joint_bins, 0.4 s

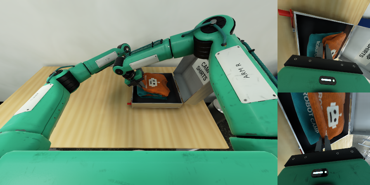R joints 107 0 -118 88 99 -97 80, 558 -25 126, 8 -57 -82, -1 -82 57, 7. L joints 77 18 -75 68 -79 72 44, 707 -21 123, -5 -57 -82, 2 -82 57, 7. Torso joints 590. Base. Head 0 50. Camera 134 1 576, 64 0 -77, 0 -100 0

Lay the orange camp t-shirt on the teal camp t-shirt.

124 125 127 124 126 129 129 14 124 130 128 128 127 125 124 9 128 128 128 128 128 128
